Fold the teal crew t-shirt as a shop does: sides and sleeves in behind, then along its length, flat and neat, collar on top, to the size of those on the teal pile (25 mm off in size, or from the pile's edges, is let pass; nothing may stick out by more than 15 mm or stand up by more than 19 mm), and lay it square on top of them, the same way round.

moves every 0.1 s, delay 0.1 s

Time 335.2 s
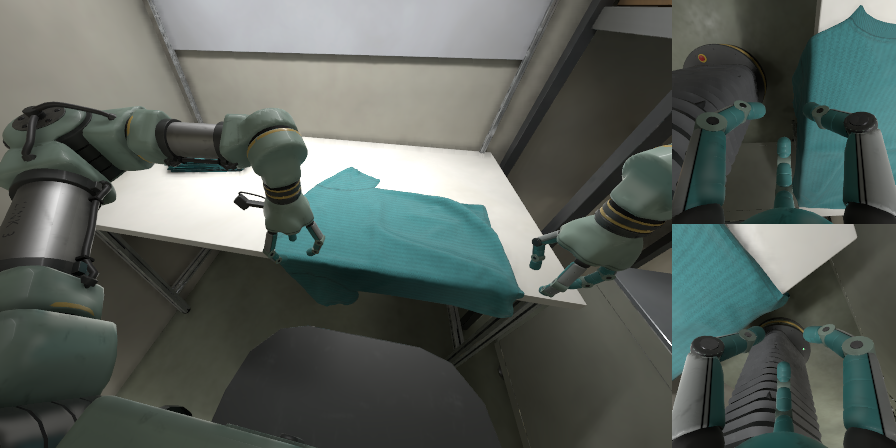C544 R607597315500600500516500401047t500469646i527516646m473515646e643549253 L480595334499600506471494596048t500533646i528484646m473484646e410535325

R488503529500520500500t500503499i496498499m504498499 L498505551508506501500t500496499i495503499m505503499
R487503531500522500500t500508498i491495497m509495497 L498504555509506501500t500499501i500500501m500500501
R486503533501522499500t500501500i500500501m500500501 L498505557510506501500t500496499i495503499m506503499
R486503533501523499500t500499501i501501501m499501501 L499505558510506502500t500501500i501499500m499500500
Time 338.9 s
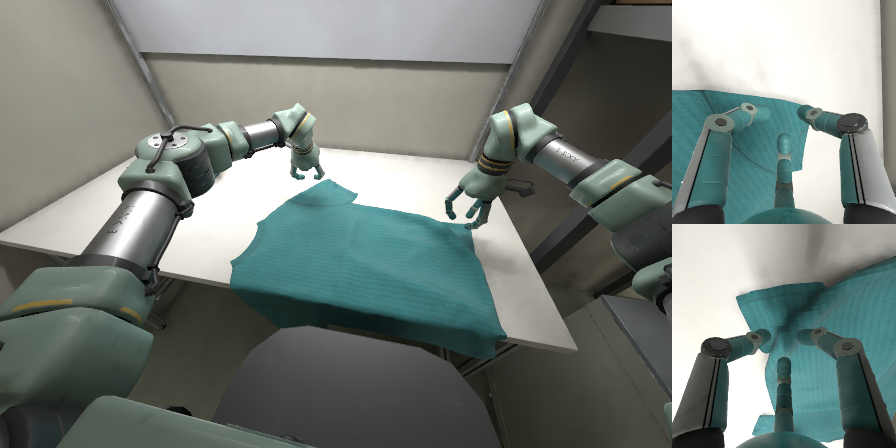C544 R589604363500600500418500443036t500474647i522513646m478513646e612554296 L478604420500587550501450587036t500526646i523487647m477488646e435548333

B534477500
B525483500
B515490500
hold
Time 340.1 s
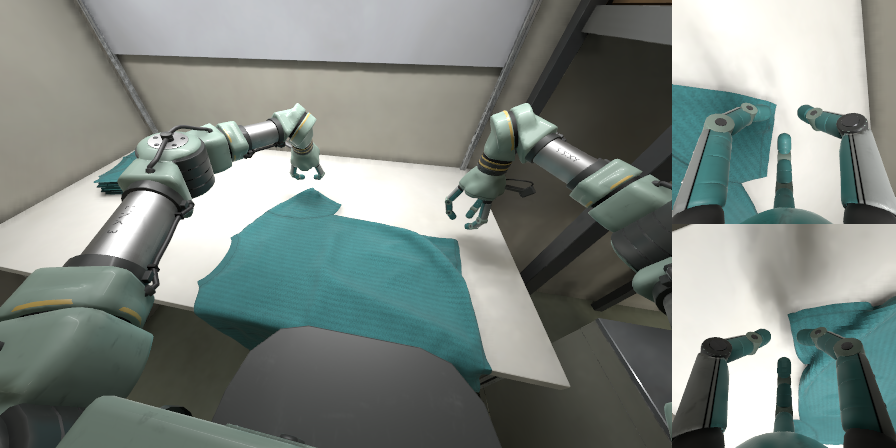C544 R589603363500600500418500443036t500474647i522513646m478513646e612554296 L478604420500587550501450587036t500526646i523487647m477488646e436548334

hold
hold
hold
R499501497 L500501498
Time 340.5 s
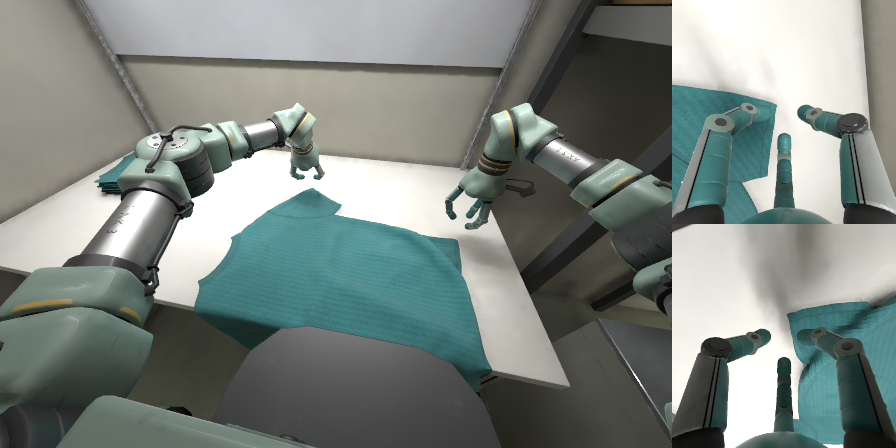C544 R589603363500600500418500443036t500474647i522513646m478513646e612554296 L478604420500587550501450587036t500526646i523487647m477488646e436548334

R499504496 L500503498
R499511493 L500508498
R499516491 L500513499
R499521490 L500518499500500499500
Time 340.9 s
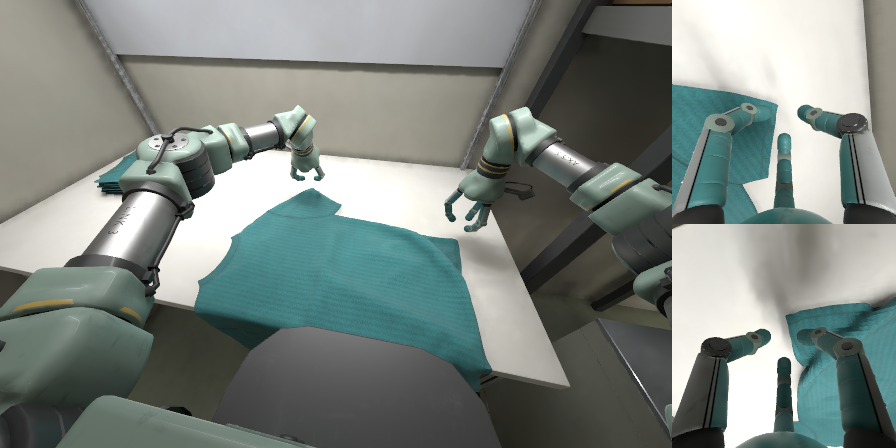C544 R589607361500600500418500443036t500474647i522513646m478513646e614556295 L479607420500587550501450587036t500526646i523487647m477488646e436549334

R498523490 L501521499
R498524491 L501521499
R498523492 L501521499500500499500
R499522493 L501520499
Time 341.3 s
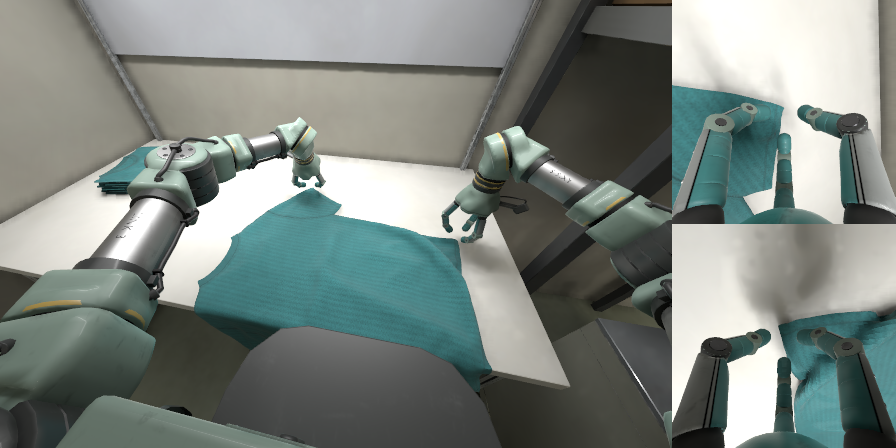C544 R588615359500600500418500443036t500474647i522513646m478513646e615562293 L479614420501587550501450587036t500526646i523487647m477488646e436554334

R499519495 L501518499
R499514496 L501514499500501499500
R499509498 L500509499
hold
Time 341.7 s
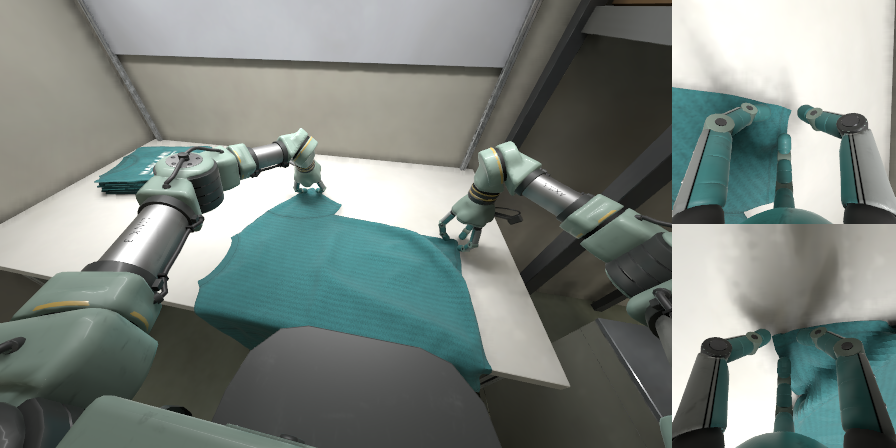C544 R588621357500600500418500443036t500474647i522513646m478513646e616566292 L479620421502587550501450587036t500526646i523487647m477488646e437558334

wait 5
L500498498
hold
hold
R500499498 L500499498
R500501498 L500500498
R500502499 L500501498
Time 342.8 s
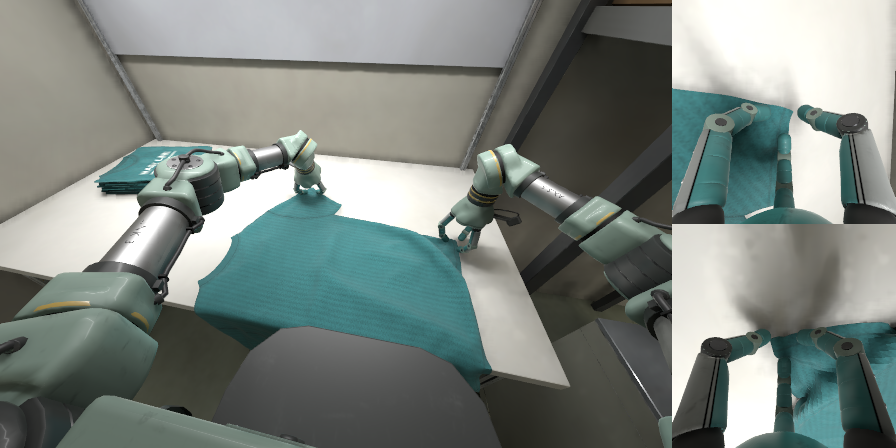C544 R588621357500600500418500443036t500474647i522513646m478513646e616566292 L479620420502587550501450587036t500526646i523487647m477488646e437558334

R499503499 L500501498
R499503499t500503499i498499499m502499499 L499502498t500498499i497501499m502501499
R499503499t500508497i491495497m508495497 Lt500492497i490505496m510505496
R500503499t500503499i497498499m503498499 Lt500498499i497501499m503501499
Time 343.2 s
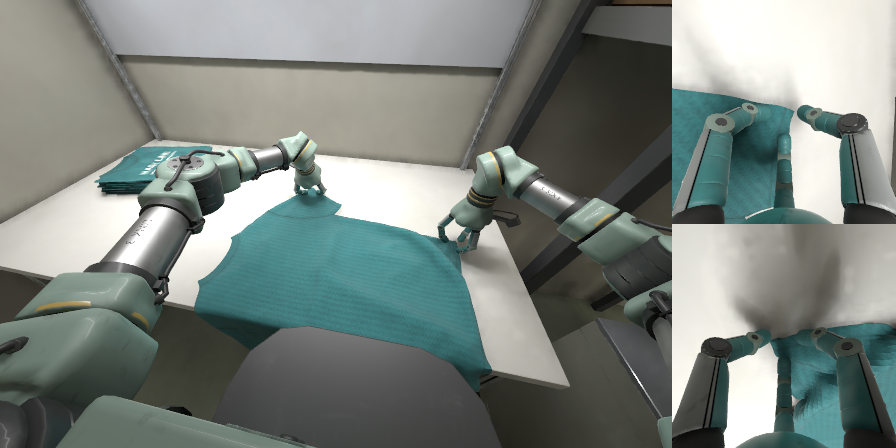C544 R588622358500600500418500443026t500479645i518510645m482511645e616567292 L479621420502587550501450587026t500522645i518490645m482490644e437559334

R500502499t500507498i491495497m509494497 L500501499t500492497i490505496m510505496
Rt500498501i502501501m498501501 Lt500501501i500500501m499499501
Rt500503500i497498500m503498500 Lt500495499i493504498m506504498
R500502499t500504499i496498499m504497499 L500500498t500505503i507496504m494496504
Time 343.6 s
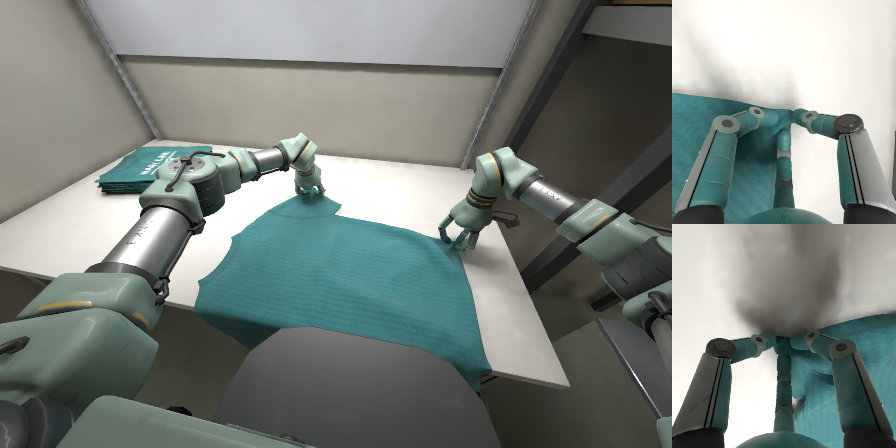C544 R588623358500600500418500443022t500480645i516509644m484509644e616567292 L480621420502587550501450587020t500520645i514492644m485491644e437559334

Rt500503500i497499500m502498500 Li507496503m494497503
Ri500500501m500499501 L499501498
Rt500499501m498501502 L499502499i506496502m495497502
Ri502501502 Li506496502m496497502
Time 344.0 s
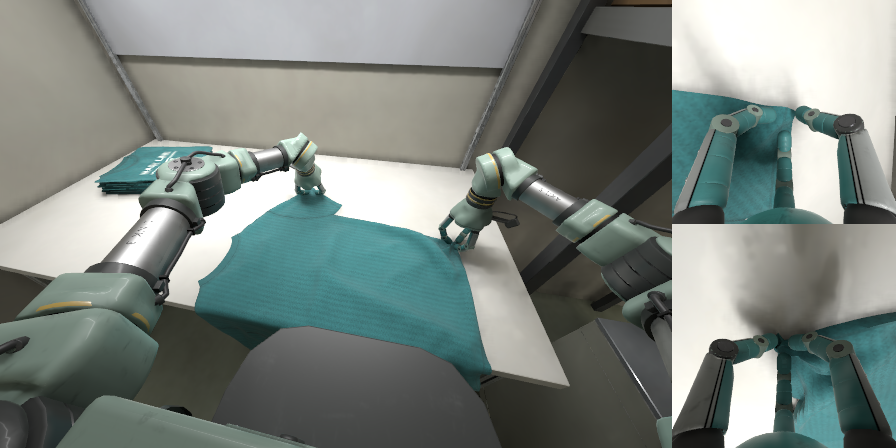C544 R588623358500600500418500443016t500483645i513507644m486508644e616567293 L480621421503587550501450587027t500524647i518491645m482490646e437559334

R500503499i503501502m498501502 Li506495502m496496502
Rt500498501i503502502m497501502 Lt500497499i500499500m501499500
Rt500497501i504502502m496502502 Lt500494498i494502498m506502498
Ri505503503m496502503 L499504498t500497499i498500500m502501500
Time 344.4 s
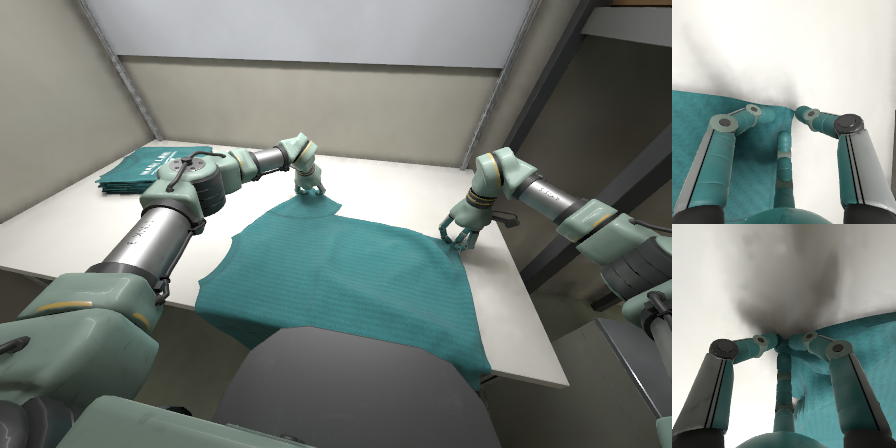C544 R588623358500600500418500443017t500482645i513508644m486508644e616567293 L480621421503587550501450587024t500521646i517491645m483491645e437559335

Rt500497502m495502503 Lt500490496i488506495m512506495
R500502498t500497502i506503503m495503504 Lt500499500i500499501m501500501
R500503498i506504503m494503504 Lt500492497i491504496m509504496
R500503498t500502499i499499500m500499500 L500500499t500504502i505497503m496497503
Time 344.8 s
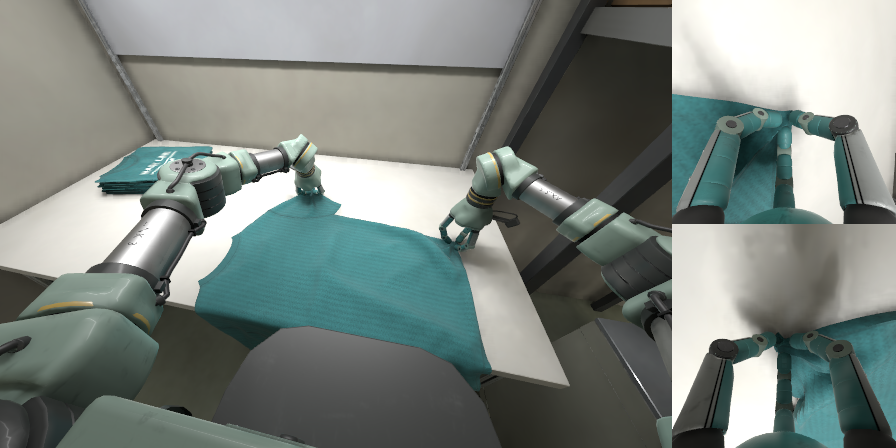C544 R588622358500600500418500443020t500480647i515509646m486509645e616567293 L480622421503587550501450587010t500516644i511494643m490495643e437560334

Rt500510496i489494495m509495496 L500501499t500496499i495502499m505502498
Rt500515493i483490491m515491491 Lt500490496i488507494m512507493
Rt500511495i487492493m513493493 L500502499t500487494i485508492m514508492
Rt500505498i492496496m507496497 Lt500492496i490505494m511505494
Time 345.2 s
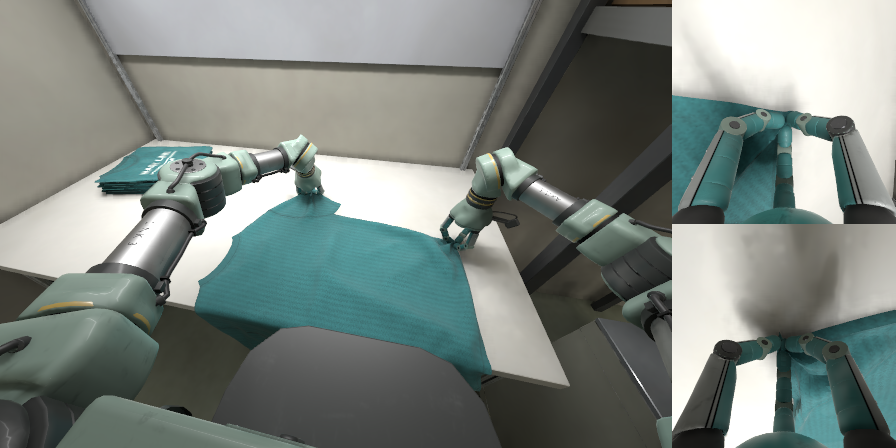C544 R588623358500600500418500443005t500488643i509505643m491504642e616567292 L480623421502587550501450587002t500511643i507498642m492497642e437560334

Rt500502500i496498499m503499500 Lt500497499i494501498m507502498
R500502499t500500501i498499500m501500501 Lt500499500i497499500m504500500
Rt500499501i500500501m500501501 L500501499t500501501i500498501m501499501
Rm499501501 Lt500502501i501497501m500498501
Rt500499501i501501501m498502502 L500502499i501497502m499498502
Lt500501501i501497502
Rt500498501i502501502m497502502 L499503499t500502501i503496502m497497502
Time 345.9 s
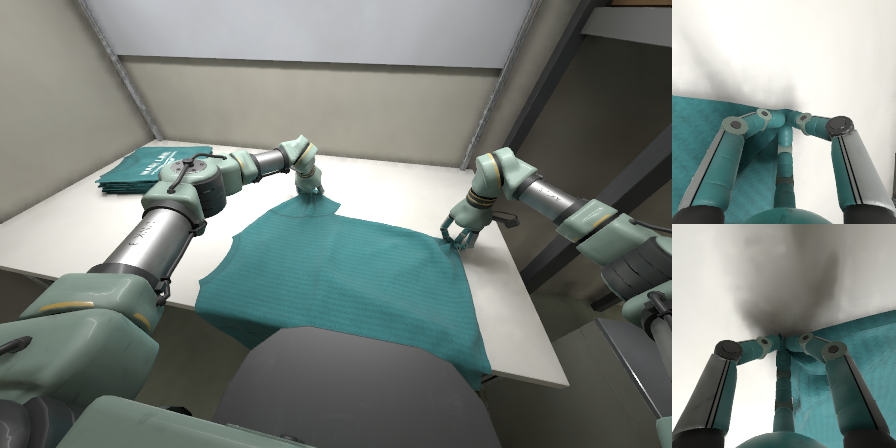C544 R588623358500600500418500443008t500486645i510506645m490505644e616567293 L480622421503587550501450587006t500514645i509497643m492497643e438560335

Rt500501500i499500500m500500501 Lt500501500i500497501m499498501
Rt500507497i491495496m508496496 Lt500493497i492502496m508503496
Rt500513493i484491490m515492490 Lt500486493i485507491m515507491
Rt500514493i484491489m516491490 L499502499t500485492i482508488m518509488
Rt500519489i477487482m523487483 Lt500480487i474511480m526513479
Rt500521486i474485478m526486479 L499502499m526512480
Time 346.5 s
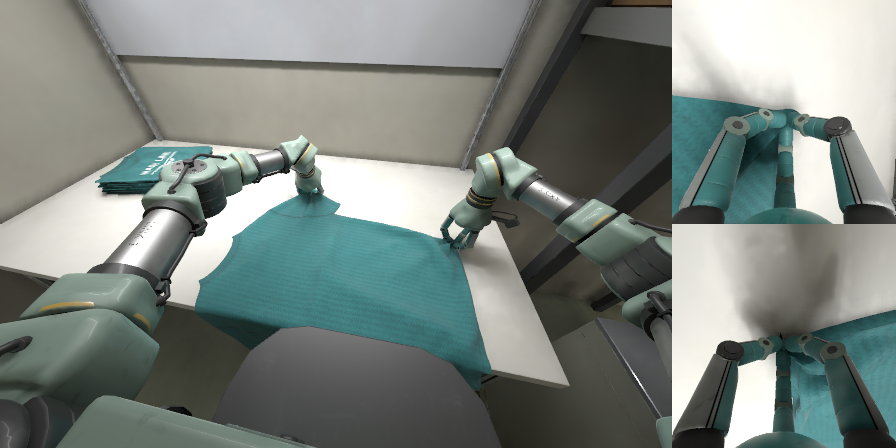C544 R588623358500600500418500443003t500490644i508505644m492503643e616567293 L480623421503587550501450587000t500510643i507500642m493498642e438560335

Rt500523484i471483474m529485475 Lt500478486i472512477m529514476
Rt500524483i470483473m529485474 Lt500478485i471513476m529514475
hold
L499503499t500478485i472512476m530515474
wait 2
L499502498
hold
Lt500477484
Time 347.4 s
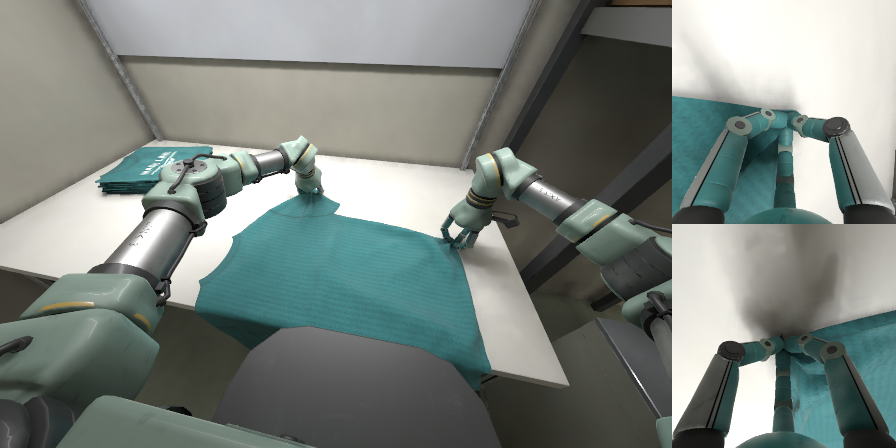C544 R588623358500600500418500443002t500491644i508504643m492503643e616567293 L480623421503587550501450587000t500509644i507502641m493498643e437560335

Li471511476
hold
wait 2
Lm529515474
hold
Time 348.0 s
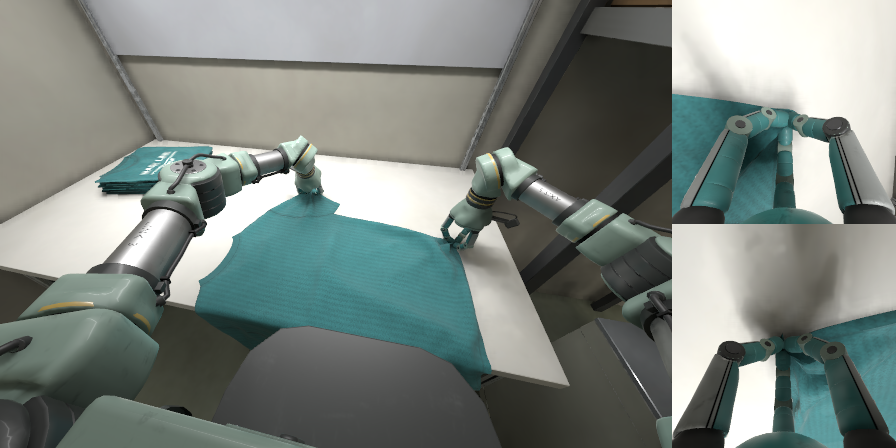C544 R588623358500600500418500443002t500491644i508504643m492503643e616567293 L480623421503587550501450587000t500510644i507503641m494498642e437560335

L499502499
hold
hold
hold
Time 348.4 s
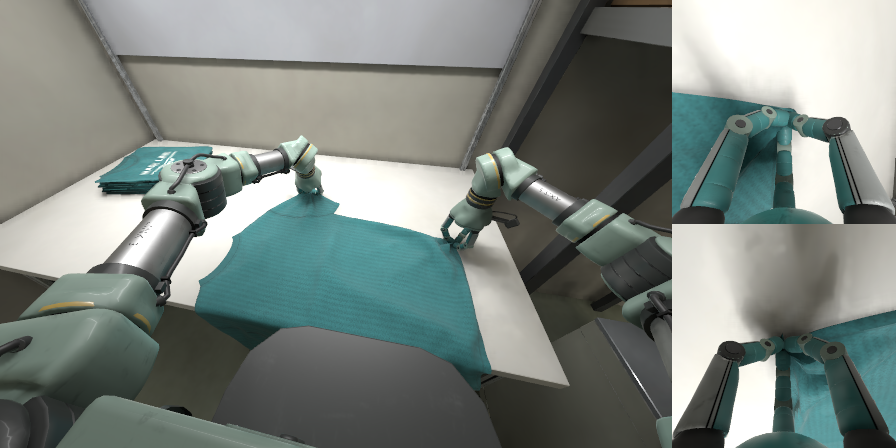C544 R588623358500600500418500443002t500491644i508504643m492503643e616567293 L480623421503587550501450587000t500510644i508504641m495498642e438560335

hold
R500501499 L499500499500499500500
R501499500 L499498499501499500500
R503497501501501499500 L499493500502499500500
R505493503503501499500 L499488501503500500500
R507489506505500499500 L499481502504500499500
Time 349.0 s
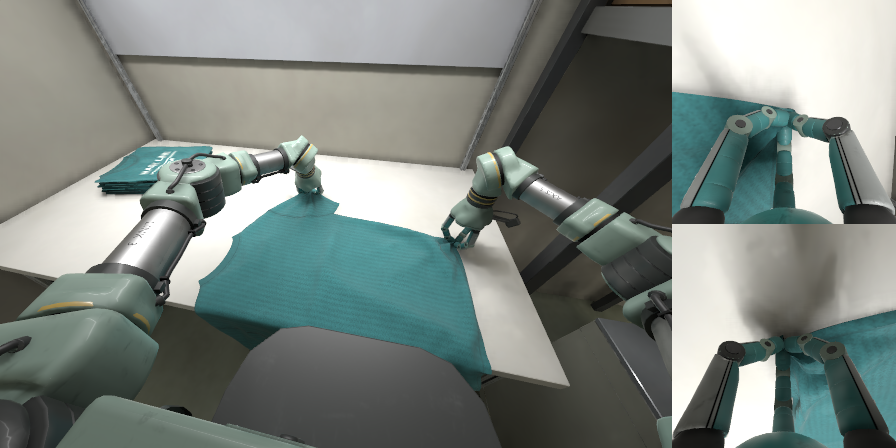C544 R589622358500600501417501444002t500491644i508504643m492503643e616566292 L479622421502586551500449586000t500510644i508504641m495497642e437559334

R508486508506500499500t500523484 L500476502504500498500
R509485510507500498500 L500474504506500498500
R509486513508500498500 L500474505506501498500
R509486516510500498500 L500476507507501498500
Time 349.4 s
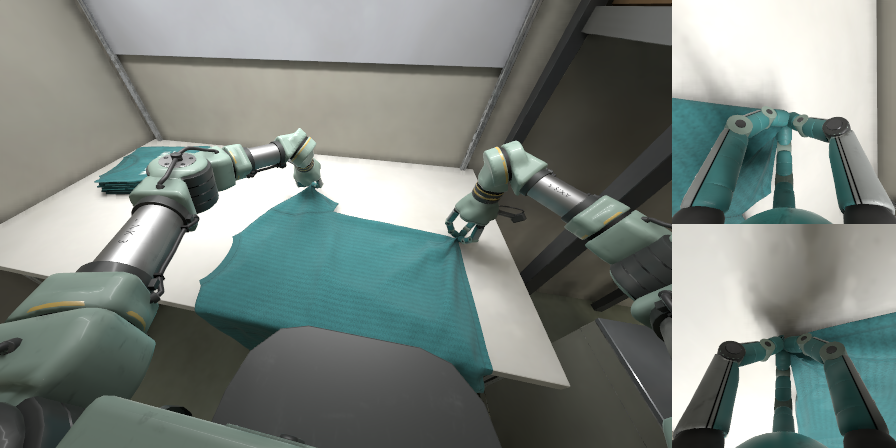C544 R592617363502600510417507444002t500491643i508504643m492503643e617565291 L480613423504582557499443582000t500510644i508504641m495497642e434556334

R509487518510500498500 L500477507507501498500
R509488520511500498500 L500477509508500498500
R509489521512500498500 L500478510508500497500
R508491522512500498500 L500480510508500497500
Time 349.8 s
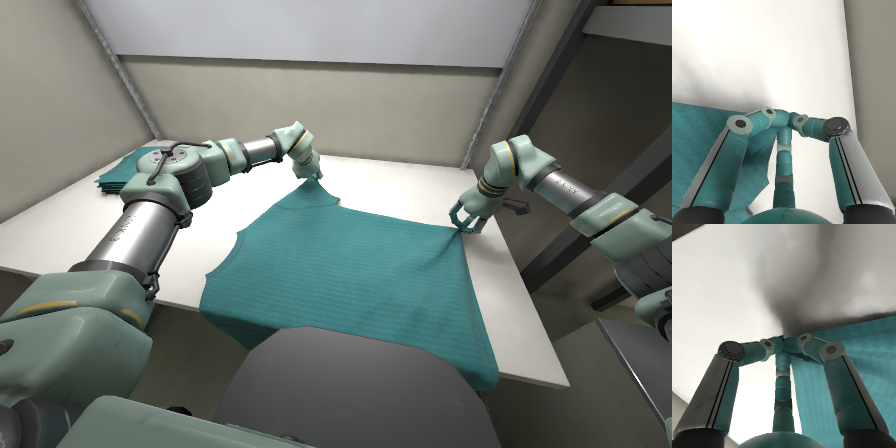C544 R595614369504598520418515445001t500491644i508504643m492503643e618564291 L480607426506578563498437578000t500510644i508504641m495498642e432554333

R508492523512500498500 L500482510508501497500
R507493521511500497500 L500485509508501498500
R506495518510500498500i471484474 L501488508507501499500
R504496513507500498500 L501492506505500499500
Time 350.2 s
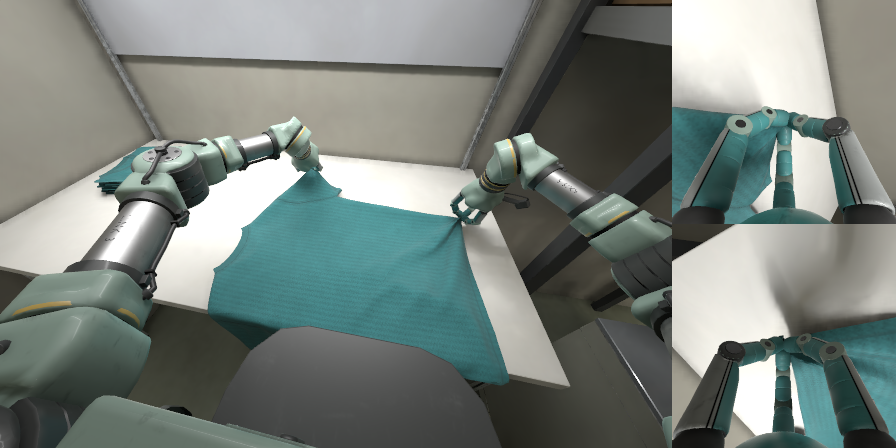C544 R598612377506594534418524448001t500491644i507504643m492503643e617566291 L480601430509571570497430571000t500510644i508504641m495498642e431554333

R503497509505500499500 L501495504503500499500
L500497501
hold
L499498499501500500500
